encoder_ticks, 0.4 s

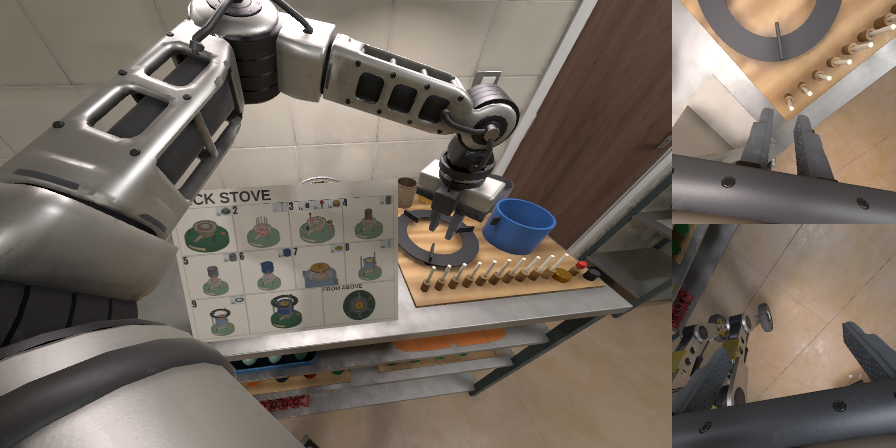R joints 138 103 -116 134 -81 113 -145, 250 -379 213, 0 0 -100, 0 -100 0, 110. L joints 114 19 -114 91 -75 70 54, 488 48 192, 16 -4 -99, -23 -97 0, 22. Torso joints 458. Base. Head 33 41. Camera 110 46 479, 63 41 -66, 54 -84 0
3624,3222,733,3577,1122,3330,402,110,3347,2260,753,3081,1199,2839,2658,22,458,0,0,2048,2423,2515

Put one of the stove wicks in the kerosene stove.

3624,3223,733,3577,1122,3330,402,110,3277,2227,710,3102,1119,2758,2734,22,458,0,0,2048,2423,2515
